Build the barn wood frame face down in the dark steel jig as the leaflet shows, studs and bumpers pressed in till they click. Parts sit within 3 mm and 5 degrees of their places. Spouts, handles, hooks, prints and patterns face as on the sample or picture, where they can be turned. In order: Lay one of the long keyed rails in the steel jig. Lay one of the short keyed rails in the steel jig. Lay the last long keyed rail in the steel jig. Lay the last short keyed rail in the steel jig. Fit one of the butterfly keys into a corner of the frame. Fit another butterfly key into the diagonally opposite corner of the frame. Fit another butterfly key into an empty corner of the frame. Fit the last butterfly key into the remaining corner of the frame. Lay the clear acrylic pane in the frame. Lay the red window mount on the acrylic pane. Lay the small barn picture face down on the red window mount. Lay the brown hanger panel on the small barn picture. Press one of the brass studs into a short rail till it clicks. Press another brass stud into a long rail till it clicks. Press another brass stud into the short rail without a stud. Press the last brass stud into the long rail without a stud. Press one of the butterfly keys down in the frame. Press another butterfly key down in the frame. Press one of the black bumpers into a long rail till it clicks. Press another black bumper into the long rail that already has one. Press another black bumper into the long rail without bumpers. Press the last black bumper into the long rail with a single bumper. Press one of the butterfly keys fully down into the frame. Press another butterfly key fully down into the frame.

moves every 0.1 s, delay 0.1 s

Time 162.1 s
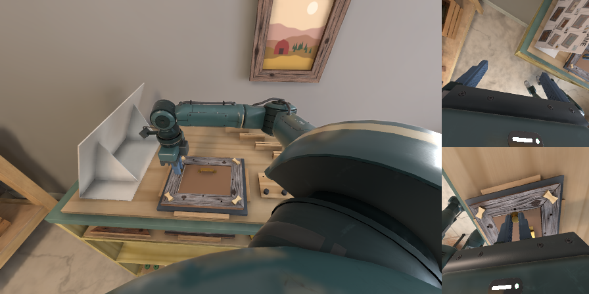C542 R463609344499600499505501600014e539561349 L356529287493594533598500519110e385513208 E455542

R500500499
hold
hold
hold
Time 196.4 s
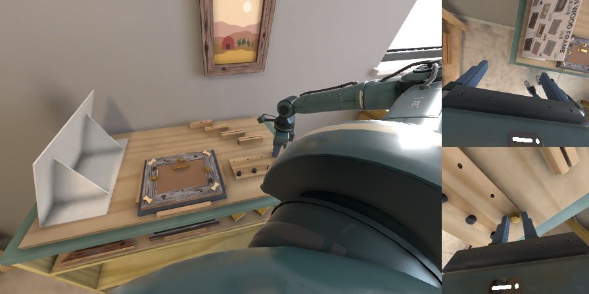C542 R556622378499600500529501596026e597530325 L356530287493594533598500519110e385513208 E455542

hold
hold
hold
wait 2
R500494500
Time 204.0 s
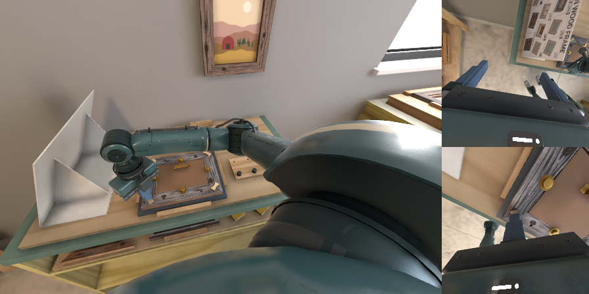C542 R443615321500600499552501585000e515572342 L356530287493594533598500519110e385513208 E455542

R502511500
R503515500
R503517501
R503518501
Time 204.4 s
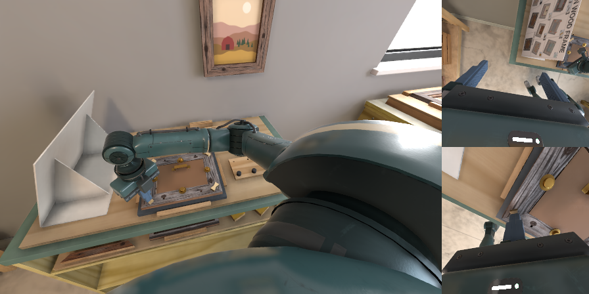C542 R443616321498600500552501585000e516572342 L356529287493594533598500519110e384514208 E455542

hold
hold
R503515500
R502510500
R501502500
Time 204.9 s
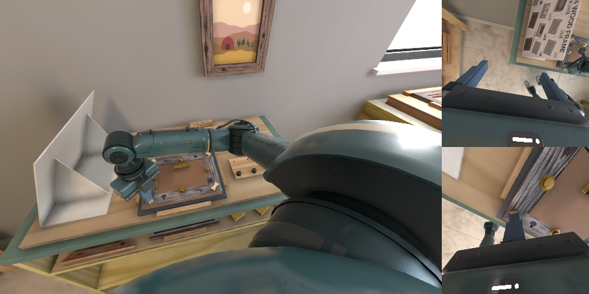C542 R443616321498600500552501585000e516572342 L356530287493594533598500519110e385514208 E455542

R501495500499501499500
R500490500
R500489500
hold
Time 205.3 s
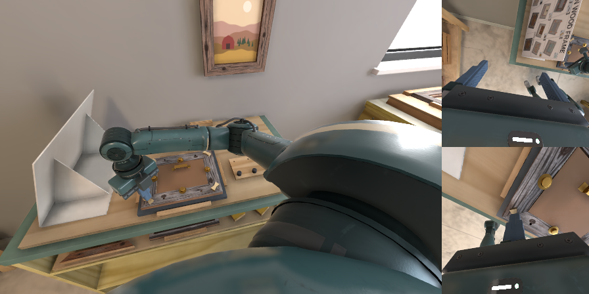C542 R443613321500600499553501585000e515571342 L356529287493594533598500519110e385513208 E455542

R500499500
hold
hold
R506500501
R513500503
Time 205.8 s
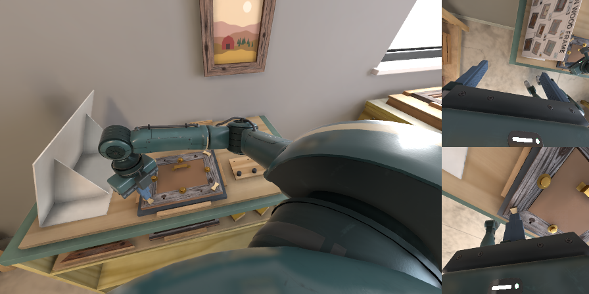C542 R443612321500600499553501585000e515571342 L356529287493594533598500519110e385513208 E455542

R524500506
R534499508
R543499510
R549500511e551491509
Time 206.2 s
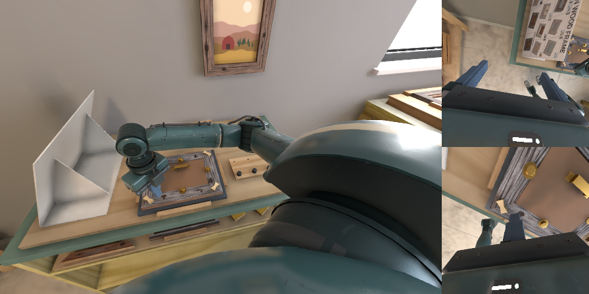C542 R453612323499600499553501585000e525571345 L356530287493594533598500519110e385513208 E455542

R552500513
R552500512
R551499512
R549500511
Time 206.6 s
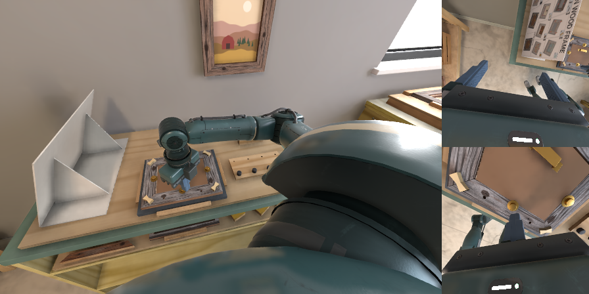C542 R475612328499600499553501585000e549566347 L356529287493594533598500519110e385513208 E455542

R541501510
R531503508
R517507504
R507511501
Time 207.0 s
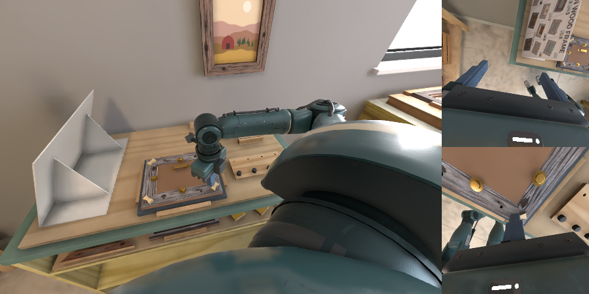C542 R493612333499600499553501585000e569558344 L356529287493594533598500519110e385513208 E455542

R502514501
R501514500
R501514500
R501518500
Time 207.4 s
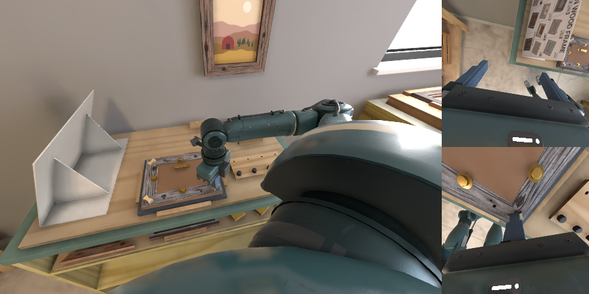C542 R495616334499600500553501585000e571558343 L356529287493594533598500519110e385513209 E455542

R501519500
hold
hold
R500519500
R499518501
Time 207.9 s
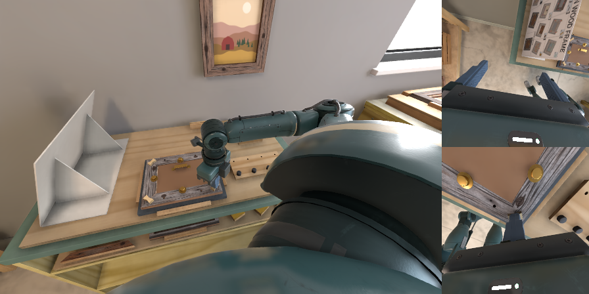C542 R495616334498600501553500585000e571558343 L356529287493594533598500519110e385514209 E455542

hold
R498518502
hold
hold
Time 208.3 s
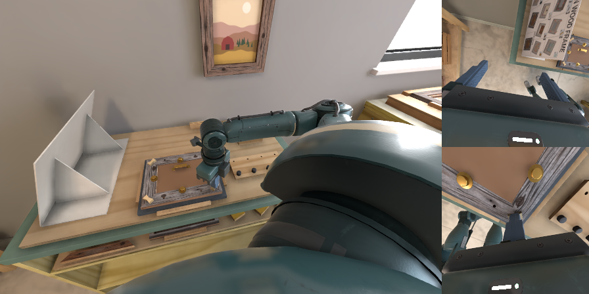C542 R495616334499600500553500585000e570558344 L356529287493594533598500519110e385513209 E455542

R498515501
R499510501
R500502501
R500495500
R500491500
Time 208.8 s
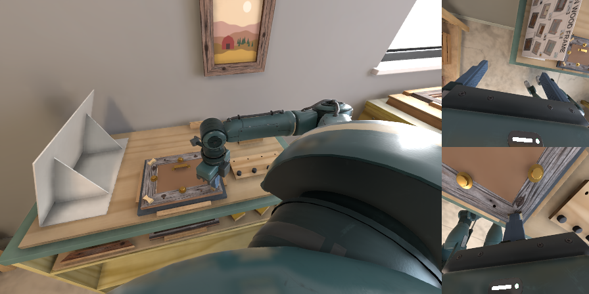C542 R495616333499600499553501585000e571558343 L356529287493594533598500519110e385513208 E455542

R500490499
R500494500
hold
hold
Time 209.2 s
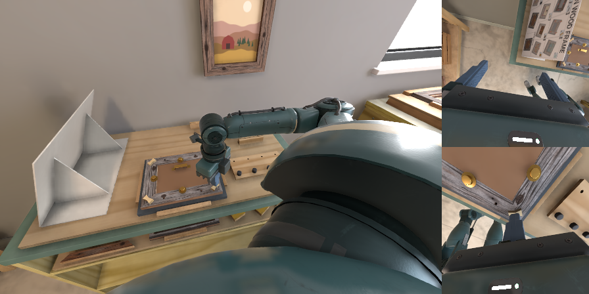C542 R495612333499600499553501585000e571557343 L356529287493594533598500519110e385513208 E455542

hold
R500496500
R501491500500500500527
R509487504500501500500
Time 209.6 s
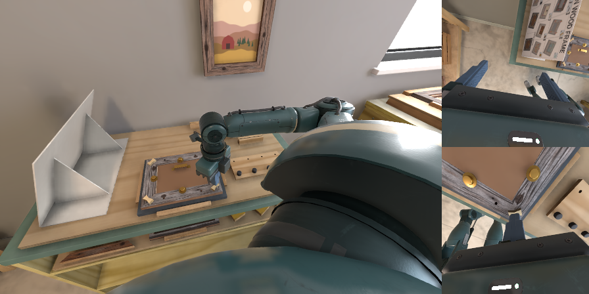C542 R495611333499600499553501585000e571557343 L356529287493594533598500519110e385513208 E455542

R518486508500503500500
R530492514500504500500
R539500518500505500500
R543505520500506500500
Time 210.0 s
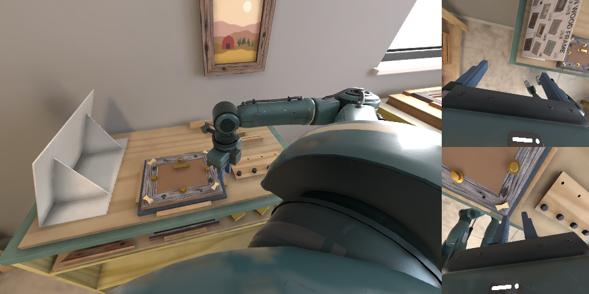C542 R505607338499600499557501582027e579550340 L356529287493594533598500519110e385513208 E455542

R544507520500507500500
R544508520500507500500
R543507520500506500500
R543507520500506500500
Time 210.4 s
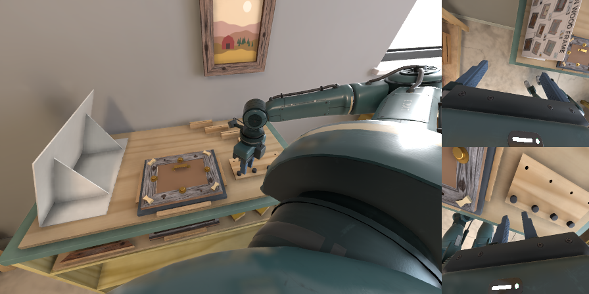C542 R524610347498600499565502576027e593534329 L356529287493594533598500519110e385513208 E455542

R541507519500506500500e512480481
R538506517500506499500
R530504514500505499500
R521504510500503500500
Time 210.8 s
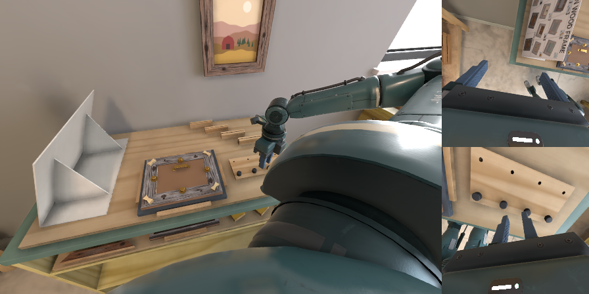C542 R541613355499600499572501570027e599524321 L356529287493594533598500519110e385513208 E455542

R513502506500502500500
R506501503
hold
hold
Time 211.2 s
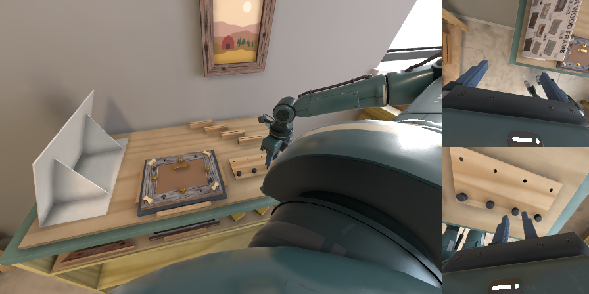C542 R546614357498600499574502568027e600522319 L356530287493594533598500519110e385513208 E455542

hold
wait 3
R500504500
R500508500
R500512500
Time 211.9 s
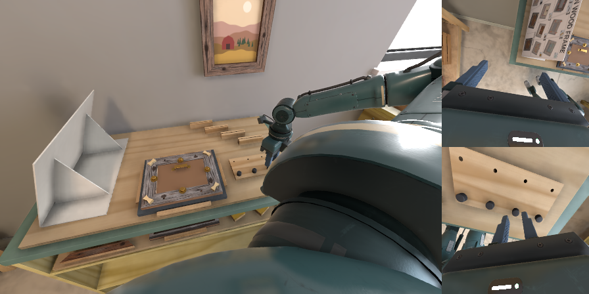C542 R546615357499600499574502568027e600522319 L356530287493594533598500519110e385513208 E455542

R500515500
R500514500
R500510500
hold
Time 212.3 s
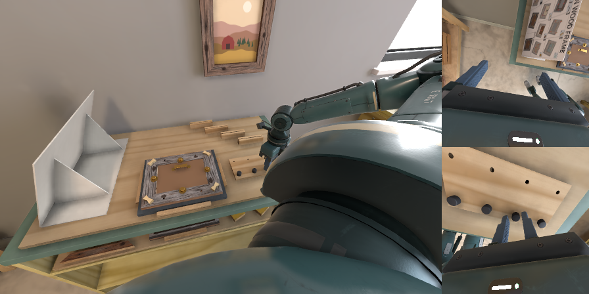C542 R546621357499600499574502568027e599524321 L356530287493594533598500519110e385513208 E455542

R500501500
R500500500500499500473
hold
hold
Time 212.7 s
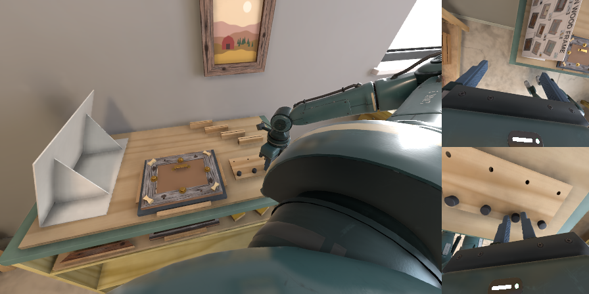C542 R546621357499600499573501568018e598525322 L356530287493594533598500519110e385513208 E455542

hold
hold
hold
R500495500
R498490500
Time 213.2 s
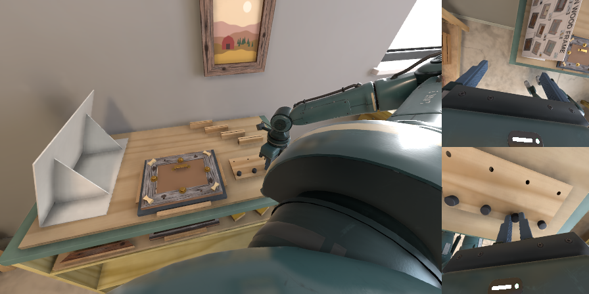C542 R546621357499600499573501568015e598525322 L356530287493594533598500519110e385513208 E455542

R490484501
R480482502
R466486503
R455492504
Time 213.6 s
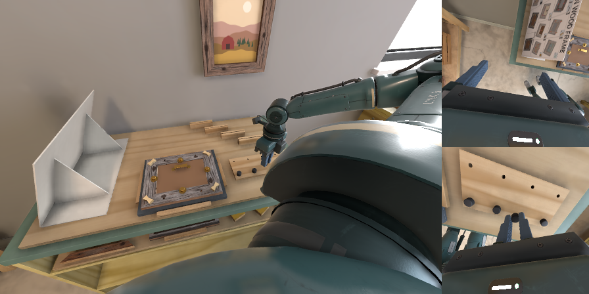C542 R540614358499600499573501568015e598525322 L356529287493594533598500519110e385513208 E455542

R450495504
R450496504
R450497504
R450497504
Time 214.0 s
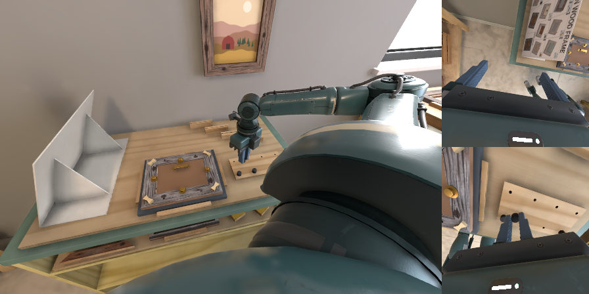C542 R518612359499600499573501569015e590539333 L356530287493594533598500519110e385513208 E455542

R450497504
R449497504e458528520
R450497504e455521518
R450496504
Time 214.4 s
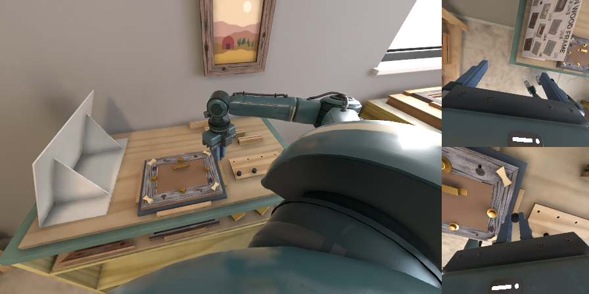C542 R496610361499600499573501569015e573554343 L356529287493594533598500519110e385513208 E455542

R449497504
R450497504
R450497504
R450497504
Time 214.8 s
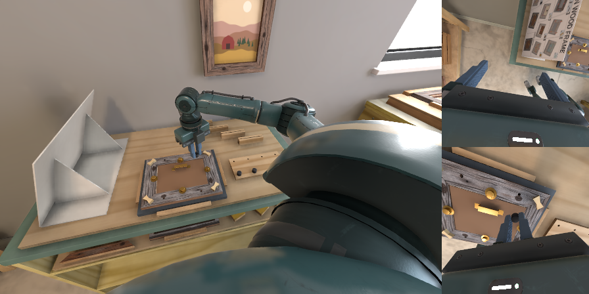C542 R474608362499600499572501569015e551561348 L356529287493594533598500519110e385513208 E455542

R450497504
R451498503
R457500503
R465503503
